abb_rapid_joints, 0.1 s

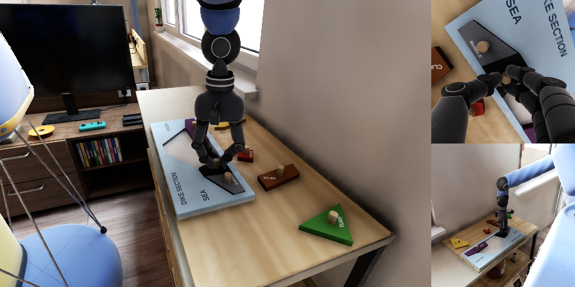R joints 116 57 -128 125 -70 3 11, 599 -363 60, 0 -1 -100, -80 60 0, 3, tips 0 -13 177, 15 13 179, -15 12 178. Torso joints 578. Camera 379 -801 388, 38 78 -50, 90 -43 1
MoveAbsJ [116.2,57.4,-127.7,125.0,-70.3,2.5,10.7], vmax, fine, tool0;
g_MoveTo 2.7;
Set_thumb [0.0,-12.6,177.4];
Set_index [15.2,13.4,178.7];
Set_middle [-15.2,11.7,178.3];
Set_torso [577.8];

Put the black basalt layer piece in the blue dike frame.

g_MoveTo 7.9;
Set_thumb [0.0,-15.3,177.4];
Set_index [15.2,17.2,178.8];
Set_middle [-15.2,14.9,178.4];
